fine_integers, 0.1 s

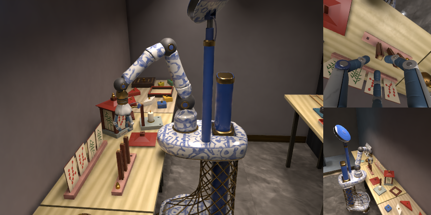R 386 177 248, 0 -1 -100, 3 100 -1, 40, tips 0 -28 146, 24 14 146, -24 14 147. Base. Camera 6 1474 920, 12 -91 -39, -99 -12 -3
38589,17742,24816,-497,-31388,158,3994,0,-2792,14648,2448,1420,14640,-2387,1403,14664,0,0,0

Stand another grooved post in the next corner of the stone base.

38606,18828,23292,-73,-31382,31,4004,0,-2799,14646,2462,1416,14635,-2317,1335,14668,3,-13,-3
